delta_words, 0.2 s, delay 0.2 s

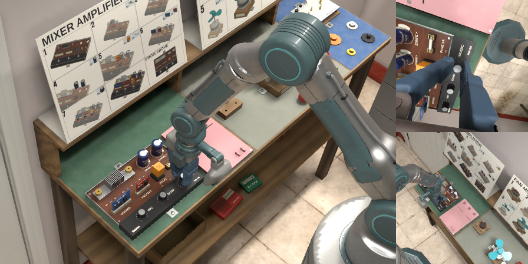R 84 1388 977, 2 100 -1, 72 -2 -69, 18. Base. Camera 1429, 6 77 63, 100 -8 0

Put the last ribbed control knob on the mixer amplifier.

R left 1 down 8 tipaway 0 close 18 B500500500
